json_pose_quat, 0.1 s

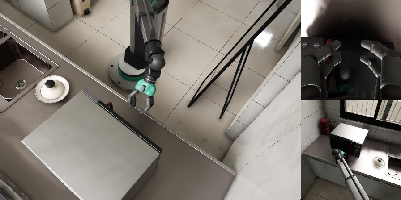R 740 587 135, 61 6 -79, -9 100 0, 39, tips 18 -28 147, 18 28 147, -18 28 147, -18 -28 146. Camera 1236 926 1210, -45 -25 -85, -59 81 7
{"arm": {"position": [0.740, 0.587, 0.135], "rotation": [0.325, -0.043, 0.945, 0.016], "gripper": 0.039, "thumb": [0.018, -0.028, 0.147], "index": [0.018, 0.028, 0.147], "middle": [-0.018, 0.028, 0.147], "ring": [-0.018, -0.028, 0.146]}}

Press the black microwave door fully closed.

{"done": true}
